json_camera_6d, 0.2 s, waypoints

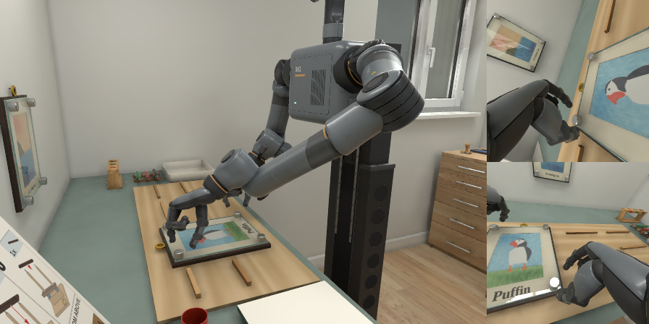R -21 128 1011, 1 98 -17, -97 5 22, 24, tips 17 19 124, 26 74 125, 6 44 75, -13 40 67. L -147 185 765, -19 97 -13, 96 15 -22, 24, tips 16 -18 124, 26 -75 125, 6 -44 75, -13 -40 67. Base. Camera 425, 0 -97 -23
{"right": {"position": [-0.021, 0.128, 1.011], "rotation": [-0.227, -0.167, -0.959, -0.974, 0.053, 0.222], "gripper": 0.024, "thumb": [0.017, 0.019, 0.124], "index": [0.026, 0.074, 0.125], "middle": [0.006, 0.044, 0.075], "ring": [-0.013, 0.040, 0.067]}, "left": {"position": [-0.147, 0.185, 0.765], "rotation": [0.193, 0.167, 0.967, 0.963, 0.154, -0.219], "gripper": 0.024, "thumb": [0.016, -0.018, 0.124], "index": [0.026, -0.075, 0.125], "middle": [0.006, -0.044, 0.075], "ring": [-0.013, -0.040, 0.067]}, "base": [0.000, 0.000, 0.000]}

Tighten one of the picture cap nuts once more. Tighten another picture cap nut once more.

{"right": {"position": [-0.020, 0.126, 1.003], "rotation": [0.039, -0.058, -0.998, -0.998, 0.038, -0.042], "gripper": 0.043, "thumb": [0.017, 0.005, 0.124], "index": [0.027, 0.088, 0.125], "middle": [0.006, 0.044, 0.075], "ring": [-0.014, 0.040, 0.066]}, "left": {"position": [-0.150, 0.183, 0.761], "rotation": [-0.027, 0.038, 0.999, 0.993, 0.113, 0.023], "gripper": 0.043, "thumb": [0.016, -0.004, 0.124], "index": [0.027, -0.088, 0.125], "middle": [0.006, -0.044, 0.075], "ring": [-0.013, -0.040, 0.066]}, "base": [0.000, 0.000, 0.000]}
